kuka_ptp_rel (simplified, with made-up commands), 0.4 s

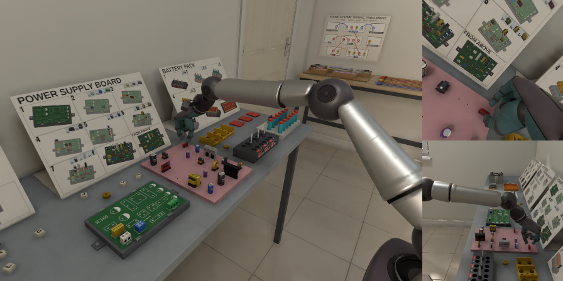R joints 21 60 36 42 -30 47 -1, 807 -69 831, 1 0 -100, 100 6 1, 8, tips 15 30 124, 15 63 125, 7 43 74, -10 40 66, -21 39 59. Torso joints 483. Base. Camera 182 515 1251, 58 -68 -45, -76 -65 2

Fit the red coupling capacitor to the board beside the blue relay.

PTP_REL {A1 0.19, A2 0.46, A3 -0.53, A4 1.49, A5 -0.10, A6 -1.90, A7 0.39}
GRIP(8.4)
